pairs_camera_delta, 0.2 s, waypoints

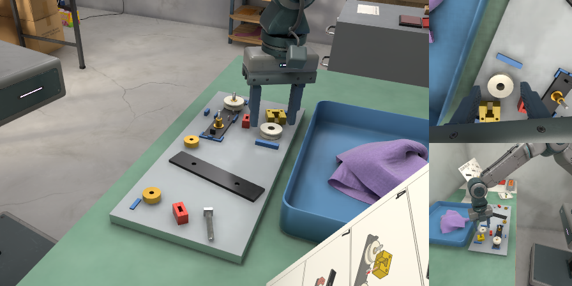R 100 -44 702, -4 83 55, -99 5 -15, 56. Camera 394, 3 -84 -55

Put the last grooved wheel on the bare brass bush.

position x=-1 y=+6 z=+4 rotation rx=+0.1 ry=+0.3 rz=-0.3
